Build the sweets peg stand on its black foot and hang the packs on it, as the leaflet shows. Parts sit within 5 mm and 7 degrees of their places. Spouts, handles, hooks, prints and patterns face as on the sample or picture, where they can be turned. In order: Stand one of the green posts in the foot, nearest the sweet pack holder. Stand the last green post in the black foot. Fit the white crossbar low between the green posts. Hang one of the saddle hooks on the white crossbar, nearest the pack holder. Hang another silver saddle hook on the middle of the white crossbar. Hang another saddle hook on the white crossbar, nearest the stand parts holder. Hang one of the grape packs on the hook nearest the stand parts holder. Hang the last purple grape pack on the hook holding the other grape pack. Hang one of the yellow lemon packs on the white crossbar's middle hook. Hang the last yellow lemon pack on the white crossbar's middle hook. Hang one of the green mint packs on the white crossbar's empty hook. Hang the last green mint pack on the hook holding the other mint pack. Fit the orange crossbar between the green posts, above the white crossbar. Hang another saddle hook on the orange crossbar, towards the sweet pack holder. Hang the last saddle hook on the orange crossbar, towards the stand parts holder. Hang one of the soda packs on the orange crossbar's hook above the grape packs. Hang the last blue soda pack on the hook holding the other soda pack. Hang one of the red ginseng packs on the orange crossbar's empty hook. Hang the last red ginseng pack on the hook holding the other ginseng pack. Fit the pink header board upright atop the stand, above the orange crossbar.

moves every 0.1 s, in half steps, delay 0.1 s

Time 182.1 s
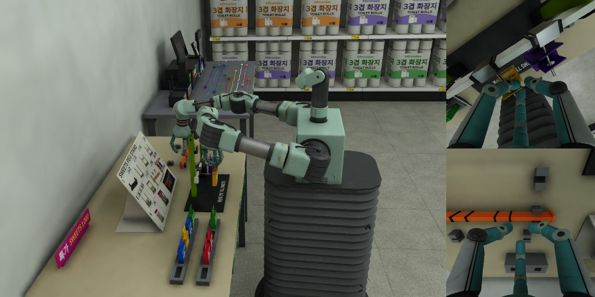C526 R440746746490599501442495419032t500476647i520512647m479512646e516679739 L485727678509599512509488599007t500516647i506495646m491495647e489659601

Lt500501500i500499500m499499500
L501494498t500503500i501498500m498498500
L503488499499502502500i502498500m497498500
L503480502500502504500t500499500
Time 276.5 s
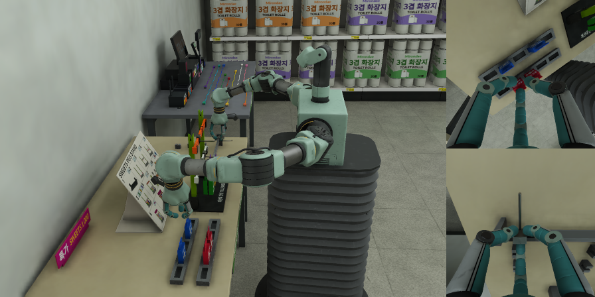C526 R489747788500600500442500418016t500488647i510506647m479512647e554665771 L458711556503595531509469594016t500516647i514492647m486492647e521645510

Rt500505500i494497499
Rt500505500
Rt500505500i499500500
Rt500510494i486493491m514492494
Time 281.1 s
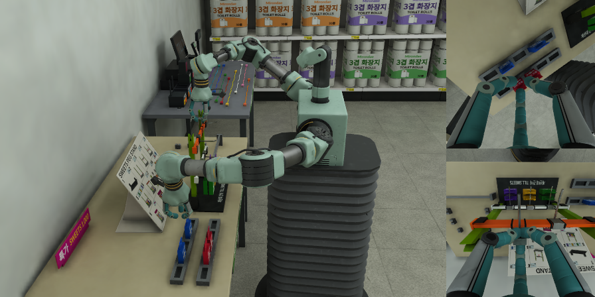C526 R473679684496600498443496418007t500494645i505503646m481511646e529614733 L458712556503595531509468594016t500516647i514492647m486492647e521645510

hold
hold
hold
hold
hold
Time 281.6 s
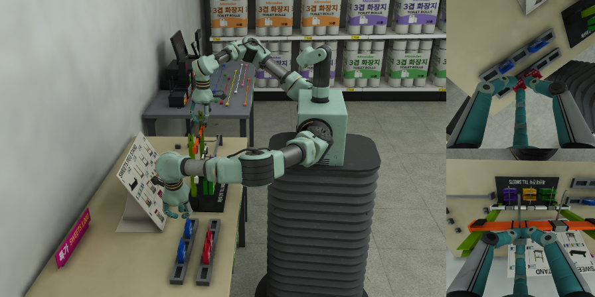C526 R474680685495600497443495418007t500494645i505503646m481511646e529615734 L458712556503595531509468594016t500516647i514492647m486492647e521645510

R503498502
R504498505
hold
hold
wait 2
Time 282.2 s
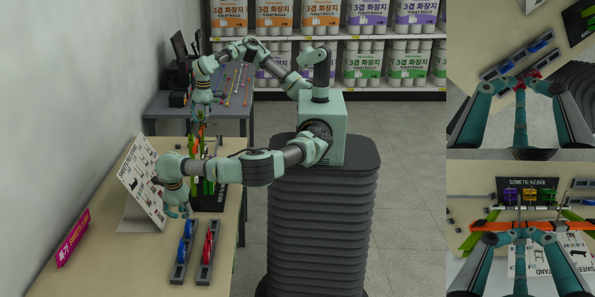C526 R474680685495600497443495418007t500494645i505503646m481511646e529615734 L458712556503595531509469594016t500516647i514492647m486492647e521645510

R503502499497500501500
R503508499
R503514499497498501500
R502516501
R503516499
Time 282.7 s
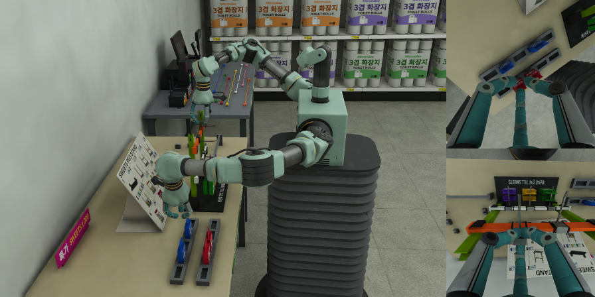C526 R474682685495600496443494418007t500494645i505502645m481511646e528617735 L458712556503595531509469594016t500516647i514492647m486492647e521645510

R502514501
R503510502
hold
hold
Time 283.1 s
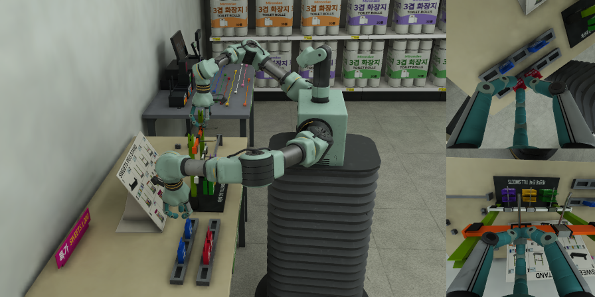C526 R474685685495600496444494418007t500494645i505502645m481511646e528618736 L458712556503595531509468594016t500516647i514492647m486492647e521645510

hold
R502502501
R502510501
R502518501
R502522501
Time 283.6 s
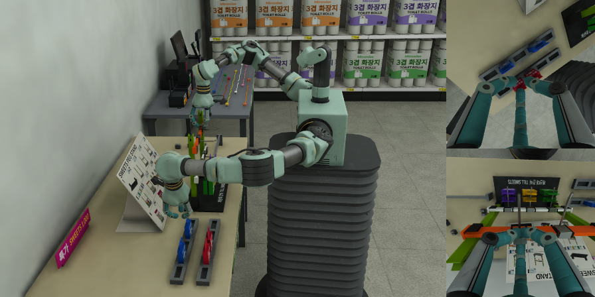C526 R474686684495600496444494418007t500494645i505502645m481511646e527619736 L458712556503595531509468594016t500516647i514492647m486492647e521645510

R503520502
R503518502
hold
Rt500519487i475486479m526484483
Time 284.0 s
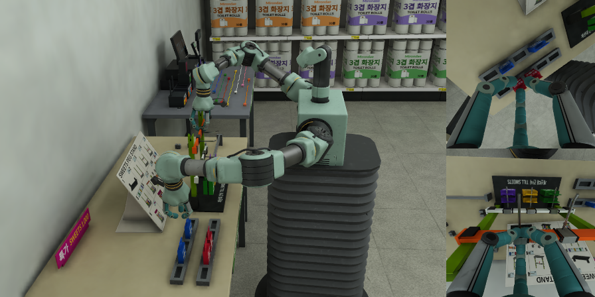C526 R474689684495600496444494418007t500494645i505502645m481511646e527620736 L458711556503595531509468594016t500516647i514492647m486492647e521645510

Rt500522485i472485475m529483480
Rt500524483i470483472m532481477
Rt500525482i469483470m533480476
hold
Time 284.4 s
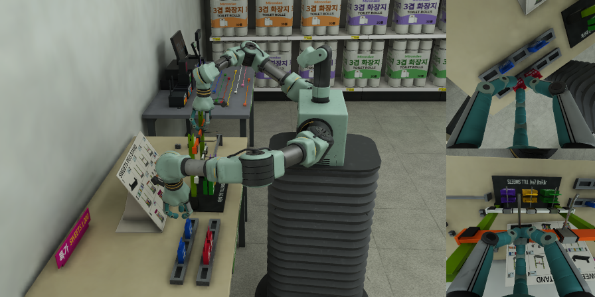C526 R474689684495600496444494418006t500494645i505502645m481511645e527620736 L458712556503595531509469594016t500516647i514492647m486492647e521645510

Rt500524483i470483472m532481477
Rt500512493i484491489m517490492 L502502501
Rt500499500i500500501m500500501 L502512501
Rt500498500i501501500m499501500 L502534501
Rt500498500i502501500m498501500 L502556501
R502494501t500497499i503502499m498501499 L502574501
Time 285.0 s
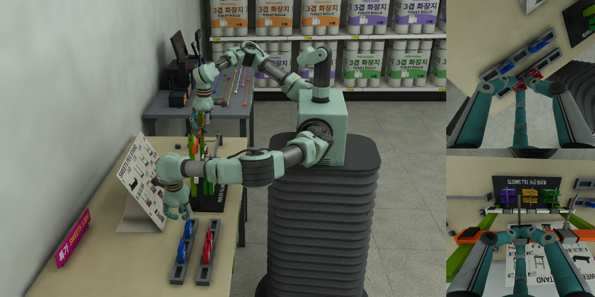C526 R474690685495600496444494418011t500491646i507503646m479513646e527621736 L458715556503595531509469594016t500516647i514492647m486492647e520647510

R503480502t500489500i511507500m493504500 L502582501497500501500
R511464509500502500500t500479500i518511500m485508500 L502572501
R525454521t500481501i516510501m489506501 L503556502
R548452541t500489501m495503500 L503532502
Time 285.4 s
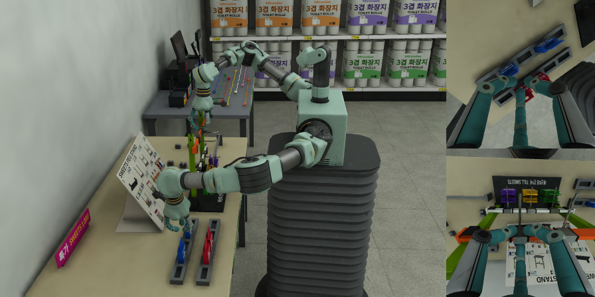C526 R474688685495600496444494418030t500481646i516509646m473516646e527619736 L458727556503595530509469595016t500516647i514492647m486492647e519652511

R568456562t500497501m502499500
R581464584m505497500
R584472599m506497500
R578482609m505497500
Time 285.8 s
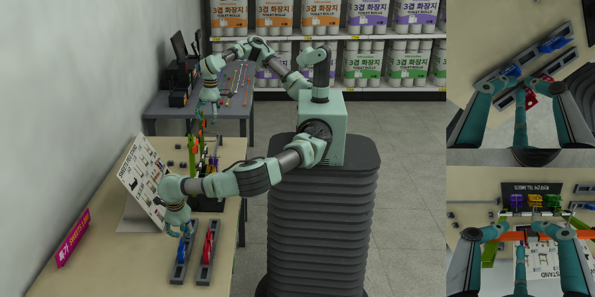C526 R484680695495600496443494418047t500470647i526515647m470518647e541616748 L458731556503595530509470595016t500516647i514492647m486492647e518653511

R572490615
R563500619
R555506624
R549512627
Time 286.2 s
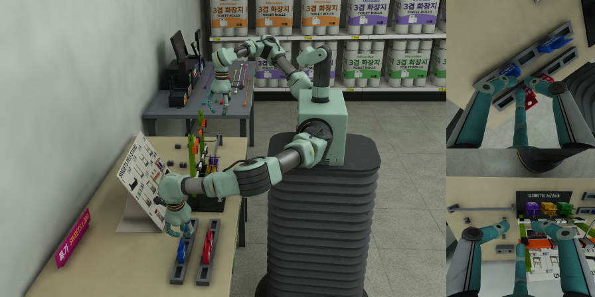C526 R494678712495600496443494418044t500470647i526515647m474515646e553619759 L458731556503595530509470595016t500516647i514492647m486492647e518653511

R542516631
R538518630
R533520630
R533520630e560548532
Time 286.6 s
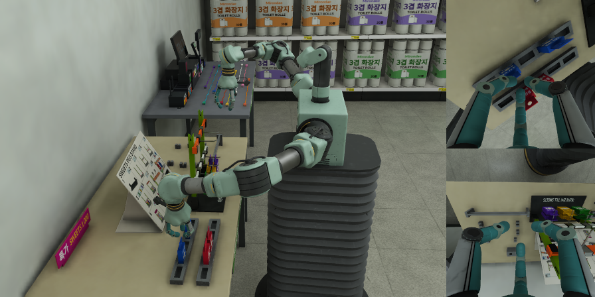C526 R501681733495600496443494418044t500470647i526515647m474515646e566628769 L458731556503595530509470595016t500516647i514492647m486492647e518653511

R532518629
R531516622
R530512612
R525508588
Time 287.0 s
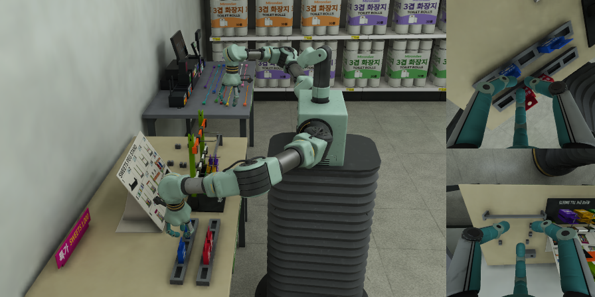C526 R506685757495600496443493418044t500470647i526515647m474515646e578638776 L458731556503595530509470595016t500516647i514492647m486492647e518654511

R519506564
R511502537
hold
hold
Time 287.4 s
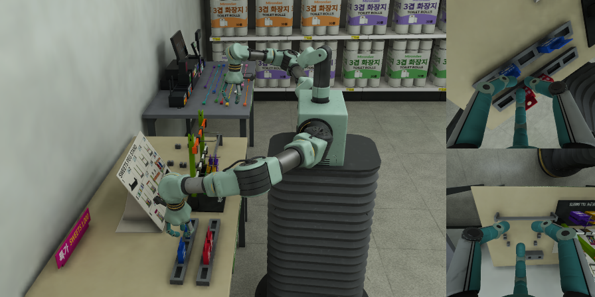C526 R509686768495600496443494418044t500470647i526515647m474515646e581641777 L458731556503595530509470595016t500516647i514492647m486492647e518654511

R503496499
hold
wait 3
R502496497 L502498497
R501496494
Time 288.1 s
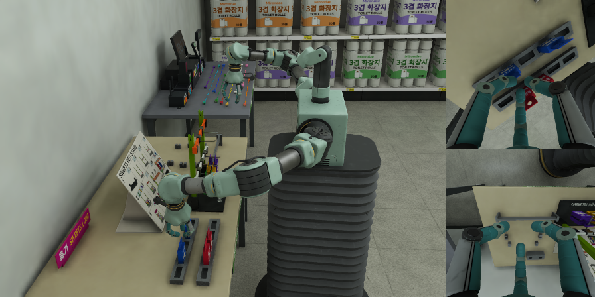C526 R509686769495600496443494418044t500470647i526515647m474515646e581641777 L458731556503595530509470595016t500516647i514492647m486492647e518654511

hold
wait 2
L502498501
L500504504
L499512509502500501500
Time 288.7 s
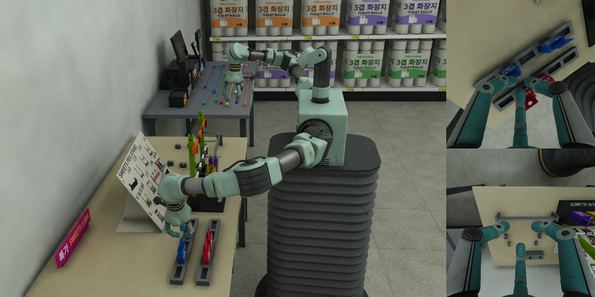C526 R509686768495600496443494418044t500470647i526515647m474515646e581641777 L458731556503595530509470595016t500516647i514492647m486492647e518654511

L497524512
L496532514
L497534512
L499528506
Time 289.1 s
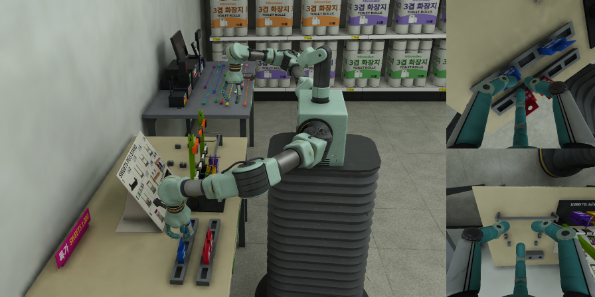C526 R509686768495600496443494418044t500470647i526515647m474515646e581641777 L457735558503595531509469595016t500516647i514492647m486492647e517655512

hold
hold
hold
hold
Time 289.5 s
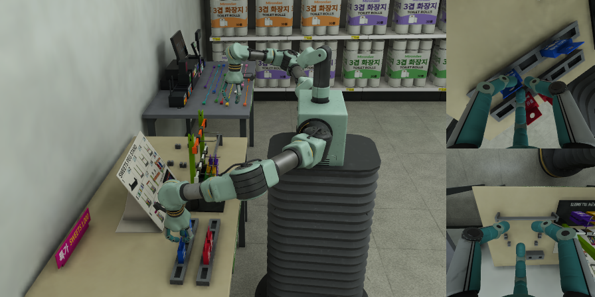C526 R509686768495600496443494418044t500470647i526515647m474515646e581641777 L457739558503595531510469595016t500516647i514492647m486492647e516657513

Li497502500m503502500
L502498501
Li497502500m503502500
Li497502500m503502500
Li497502500m503502500
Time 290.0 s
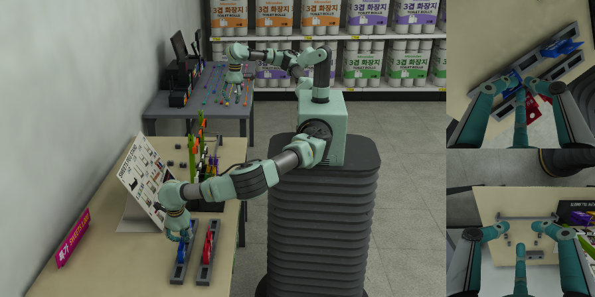C526 R509686768495600496443494418044t500470647i526515647m474515646e581641777 L457739558503595531509469595011t500516647i511494647m489494647e515657513

Li496502500m503502500
hold
Lm502501500
Li498501499m503501499
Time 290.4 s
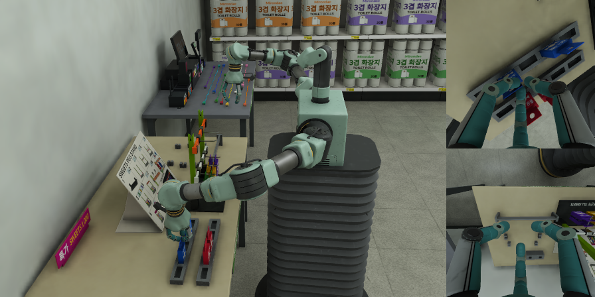C526 R509686768495600496443494418044t500470647i526515647m474515646e581641777 L457739559503595531510469595007t500516647i508496647m492496647e515657513

Lm504501499
Li498500498m505501498
hold
Li497499498
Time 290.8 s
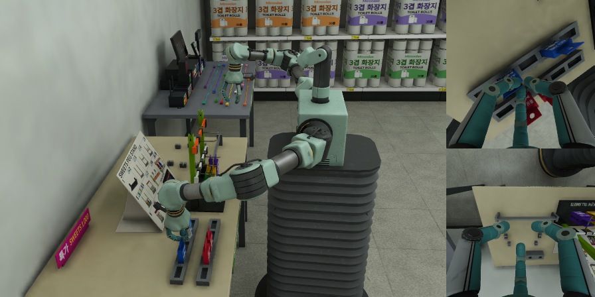C526 R509686768495600496443494418044t500470647i526515647m474515646e581641777 L457739559503595531510469595006t500516647i508496647m493496647e515657513

Li495499498
L503492499
L503482499e498486503
L504464500
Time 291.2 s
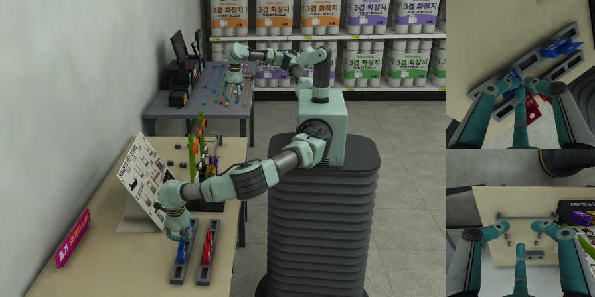C526 R509686768495600496443494418044t500470647i526515647m474515646e581641777 L457739559503595531510469595006t500516647i508495647m493496647e515657513

L508442507
L519430523
L535424548
L550428570498500499500
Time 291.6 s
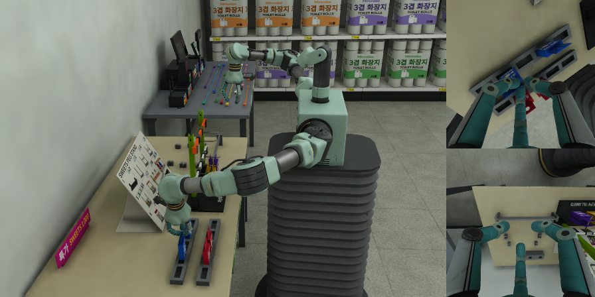C526 R509686768495600496443494418044t500470647i526515647m474515646e581641777 L458730561503595531510469595006t500516647i508495647m493496647e518652512

L559428590
L561432598496500500500
L561432602
L560436604497500501500e477456533
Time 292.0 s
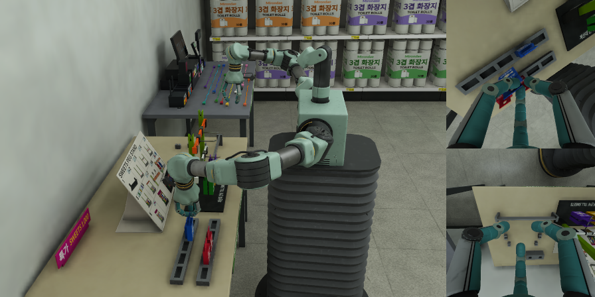C526 R509686768495600496443494418044t500470647i526515647m474515646e581641777 L466720573503595530509470595006t500516647i508495647m493496647e518647512

L556438606497500501500
L555440608
R503498499 L553442612498500499500
L552444613498500499500
